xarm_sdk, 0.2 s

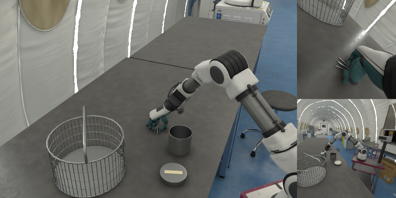R 516 -732 -4, 0 0 -100, 93 -36 0, 9, tips 17 29 107, 18 61 108, 6 44 74, -10 40 66. Camera 939 283 831, -30 -80 -51, -94 34 1
arm.set_servo_cartesian([515.6, -731.6, -3.7, -179.8, -0.1, 68.9])
arm.set_gripper_position(79)
arm.move_thumb(17.2, 28.6, 107.1)
arm.move_index(17.9, 61.2, 108.1)
arm.move_middle(6.2, 43.9, 74.1)
arm.move_ring(-9.9, 40.3, 65.9)

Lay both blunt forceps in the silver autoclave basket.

arm.set_servo_cartesian([515.3, -731.5, -5.1, -179.8, -0.1, 68.9])
arm.set_gripper_position(57)
arm.move_thumb(17.2, 30.5, 104.9)
arm.move_index(18.4, 58.8, 106.0)
arm.move_middle(6.2, 43.9, 71.6)
arm.move_ring(-9.9, 40.3, 63.4)
